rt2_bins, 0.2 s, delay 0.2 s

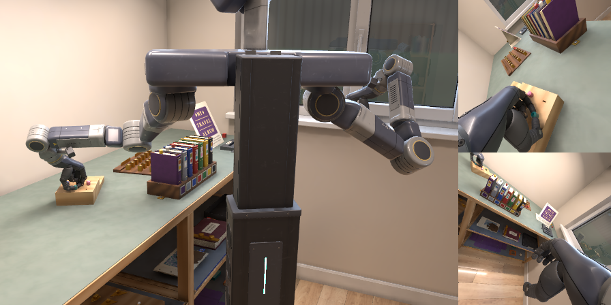R 323 -415 290, 14 0 -99, 78 62 11, 50, tips 15 14 124, 21 79 125, 4 79 125, -13 80 122, -27 82 109. L 392 545 46, 0 0 -100, -82 57 0, 2, tips 18 -34 106, 18 -58 108, 7 -43 66, -10 -40 59, -21 -40 54. Base. Camera -1059 224 590, 95 -14 -28, -14 -99 2

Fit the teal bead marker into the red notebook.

0 128 128 128 128 128 128 122 128 128 128 128 128 128 128 128 128 128 128 128 128 128 128 129 128 136 128 128 128 255 128 128 128 128 128 128 128 128 128 128 128 128 128 128 128 128 128 128
